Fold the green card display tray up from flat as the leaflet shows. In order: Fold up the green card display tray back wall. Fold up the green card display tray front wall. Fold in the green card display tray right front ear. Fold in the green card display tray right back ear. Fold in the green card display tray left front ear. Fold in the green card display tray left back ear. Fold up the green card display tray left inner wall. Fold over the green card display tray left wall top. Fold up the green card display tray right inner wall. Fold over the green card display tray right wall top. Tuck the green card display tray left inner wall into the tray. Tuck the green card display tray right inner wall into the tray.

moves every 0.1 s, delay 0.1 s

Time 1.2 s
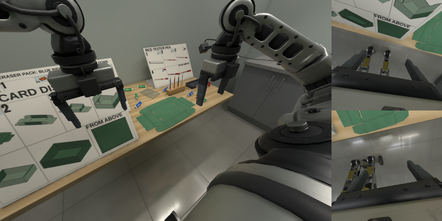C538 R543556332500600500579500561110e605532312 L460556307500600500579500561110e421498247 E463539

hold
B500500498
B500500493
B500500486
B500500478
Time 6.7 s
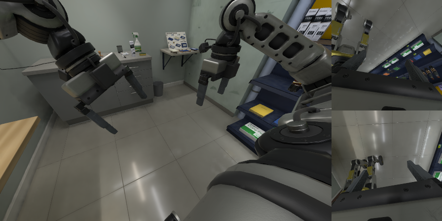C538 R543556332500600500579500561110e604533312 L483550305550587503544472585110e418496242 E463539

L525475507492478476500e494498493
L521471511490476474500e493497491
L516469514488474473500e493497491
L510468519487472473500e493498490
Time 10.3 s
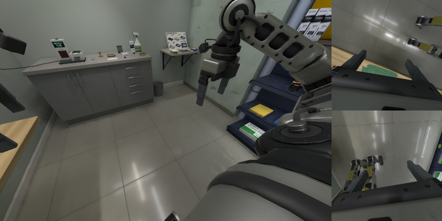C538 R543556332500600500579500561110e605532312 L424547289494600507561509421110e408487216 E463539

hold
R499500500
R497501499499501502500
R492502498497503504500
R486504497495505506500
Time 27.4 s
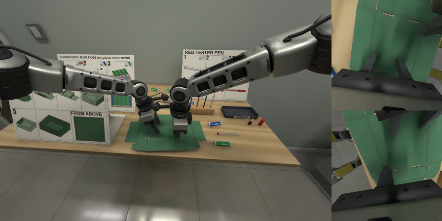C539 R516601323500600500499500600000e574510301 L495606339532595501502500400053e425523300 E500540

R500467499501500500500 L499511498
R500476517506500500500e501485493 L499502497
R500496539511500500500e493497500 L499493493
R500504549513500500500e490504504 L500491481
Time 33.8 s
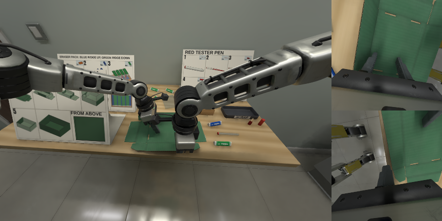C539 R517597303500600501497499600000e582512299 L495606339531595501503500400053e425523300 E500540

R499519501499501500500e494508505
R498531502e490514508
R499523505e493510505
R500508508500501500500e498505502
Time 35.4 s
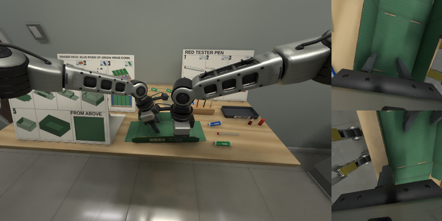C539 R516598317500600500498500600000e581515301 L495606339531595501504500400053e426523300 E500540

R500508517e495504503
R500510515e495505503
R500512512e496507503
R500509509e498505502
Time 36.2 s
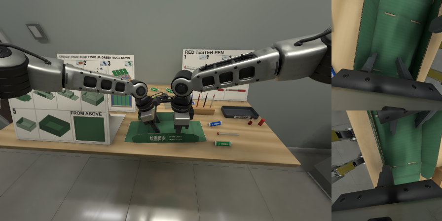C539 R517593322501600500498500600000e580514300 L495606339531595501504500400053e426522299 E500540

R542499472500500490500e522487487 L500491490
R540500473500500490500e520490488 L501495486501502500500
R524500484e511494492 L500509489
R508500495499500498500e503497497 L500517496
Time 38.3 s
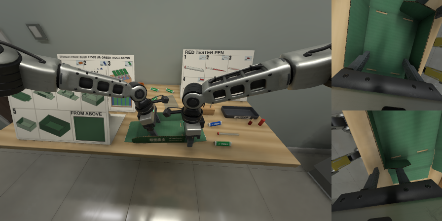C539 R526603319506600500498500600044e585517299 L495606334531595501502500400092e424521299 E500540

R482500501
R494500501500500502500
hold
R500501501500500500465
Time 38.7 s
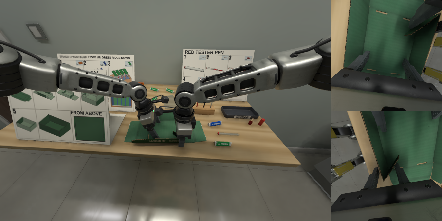C539 R519602319500600500497500600044e582518301 L495606335531595501502500400092e424521299 E500540

R500501501
hold
hold
R501498501
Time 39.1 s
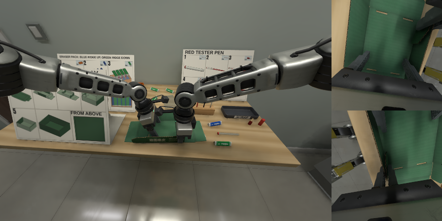C539 R519602319500600500497500600009e582518301 L495606335531595501502500400092e424521299 E500540

R501479501
R501462504500500500495e505479492
R507471521503500496491
R514491540506499493500
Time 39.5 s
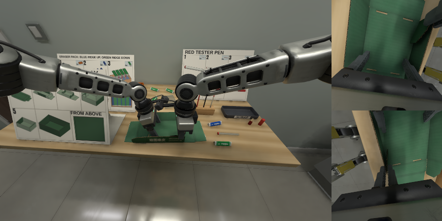C539 R519594319500600500497500600008e583513299 L495606335531595501502500400092e424521299 E500540

R518501548507499491500
R518502548508499491500e486502505
R517501548509498491500e485500504
R518500548509499491500e484503505
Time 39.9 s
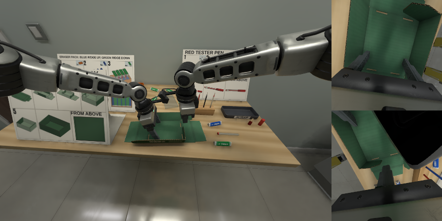C539 R526591338512599511495490599000e579513300 L495606335531595501502500400092e424521299 E500540

R518501548508499491500e483506506
R517502545508499491500
R510504528505499494500
R503509510
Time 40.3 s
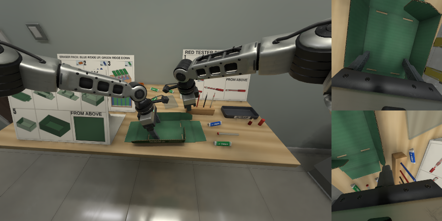C539 R533591358525594523492479597000e572515303 L495606335531595501502500400092e424521299 E500540

R501524501501500496500
R500535498500500494500
R499526491497501499500e501519504
R500511485495502505540
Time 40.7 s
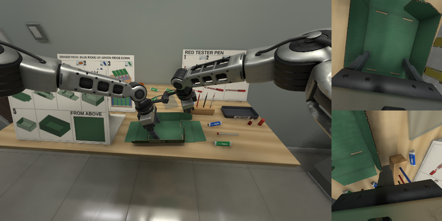C539 R534600360531592524490478597000e568521305 L495606335531595501502500400092e424521299 E500540

R499506485492502508540
R496507488489502507530
R490508489487502508500
R484507490487502509500
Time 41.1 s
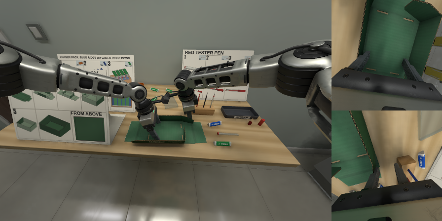C539 R533601355523596514495487599041e573524305 L495606334531595500500500400090e424521299 E500540

R477507492491501512500
R470507494495500514500
R462508495497500513500
R465506499499501509465
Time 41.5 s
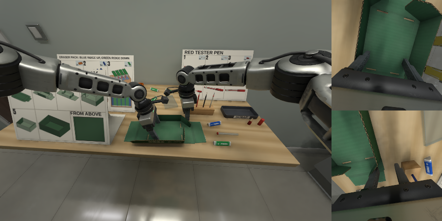C539 R527602353509600501496500600044e572528305 L494606334531595500501500400091e423521299 E500540

R481501501500501505500
hold
hold
R500497503e500494499
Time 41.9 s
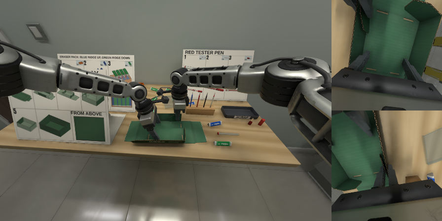C539 R518603352501600499497501600010e570530306 L495606334531595500501500400091e424521299 E500540

R500479503e501485498
R500461501501500502540e507479497 L500509501
R496470490500500506540e518483494 L499494500
R492491480499500511540 L499477500
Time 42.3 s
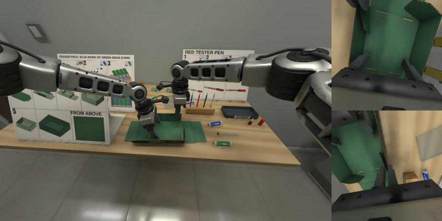C539 R517592351498600500497499600032e573523304 L495606334531595500501500400091e424520298 E500540

R490499475500500513540 L500461500
R490499474500500514535 L498460497500500501460e495477491
R490500475499500514500 L488477487500500507460e499475491
R492504477499500513500 L479494477500499512460e499478491
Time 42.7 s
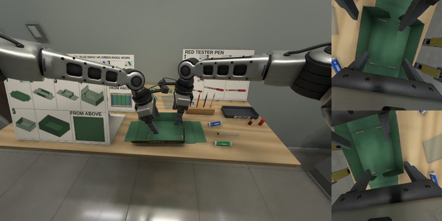C539 R514591342481598500497499600091e583524302 L494592333530595501501500400081e422513295 E500540

R495521485499500508500 L475501473500499515460e501479491
R498537495 L475501473499500515460e500485493
R499536500 L475501473499500515483e498490494
R500524500 L475501472500500516500e500491495
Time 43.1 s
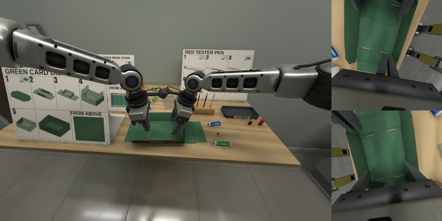C539 R511599335469595499497500600091e589530300 L484591322510599501502500400006e421505291 E500540

R500517500 L475501472500500516500e500495497
R501516500 L477501475499500514500e500497498
R501514500 L486503485499500509500e502498500
L495506496
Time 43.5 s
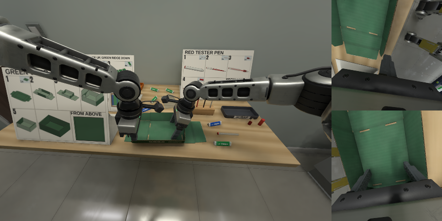C539 R511606336469595499497500600091e588534301 L473591310487599500502501400000e420502290 E500540

L500505501
L500503502
hold
hold
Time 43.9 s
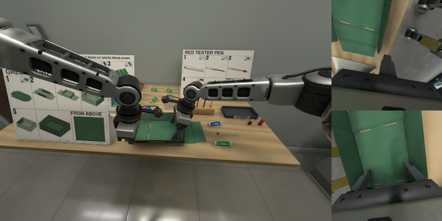C539 R511606336469595499497500600091e588534301 L472592309484599500502500400000e421502290 E500540

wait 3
L500501502
L500501503
hold
hold
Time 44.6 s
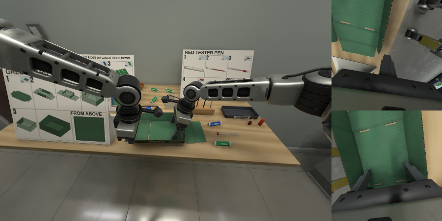C539 R511606336469595499497500600091e588534301 L472592309484599500502500400000e421502291 E500540

hold
L500519503500501500500e500515508
L499535505500501500540e500528514
L499527511500501500540e501522510
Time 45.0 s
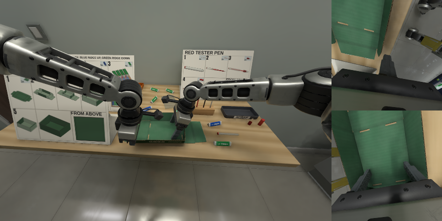C539 R511606336469595499497500600091e588534301 L472598310484599500501500400000e421505292 E500540

L500511516500501500529
L503503518500500498500
L506501516500500496500
L509501512500500495500
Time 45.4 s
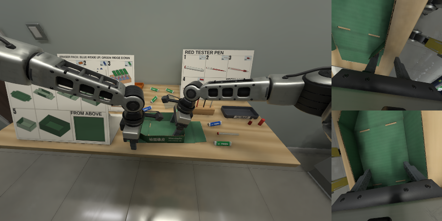C539 R511606336469595499497500600091e588534301 L473602316486599500501500400043e422512295 E500540

L513501507500500495500
L517501503500500495500
L521501501499500495500
L525501501499500495500e512501505
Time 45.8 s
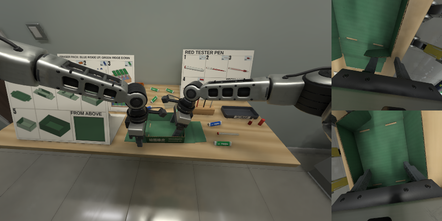C539 R511606336469595499497500600091e588534301 L479602318494600500501500400044e422514296 E500540

L528502500500500494500
L518501501
hold
hold
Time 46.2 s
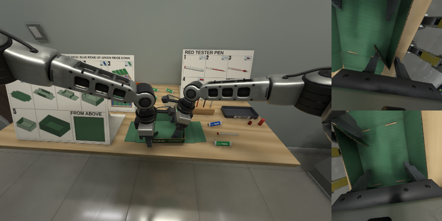C539 R511606336469595499497500600091e588534301 L488603318500600500501500400044e427515298 E500540

L500501501500500500466
hold
hold
hold
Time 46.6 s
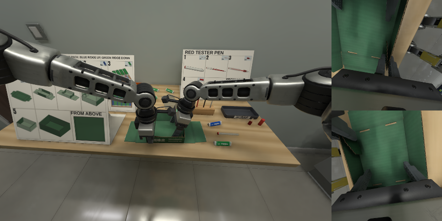C539 R511606336469595499497500600091e588534301 L488602318500600501501501400009e427515298 E500540

L500497502499500500497
L500479502
L499461504500500500500
R501515499 L492469520502501502494e496485493
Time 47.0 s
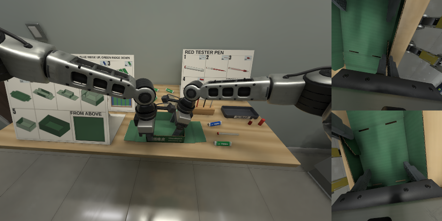C539 R511605336468595499497500600091e588533301 L488597318500600500501500400006e426514297 E500540

L484488541504501504500e501495499
L480496553506500505500e504502502
L483497557508499504500e507505504
L484497558509499504500e509506505
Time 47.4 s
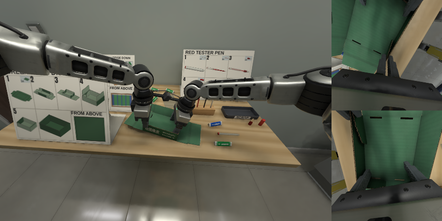C539 R511605338467594503502497600091e589533301 L482593332494600503498503400008e427511297 E500540

L479499563511498505500e511507506
L474499565512497506500
L480500555511499505500
L488518532506499504500
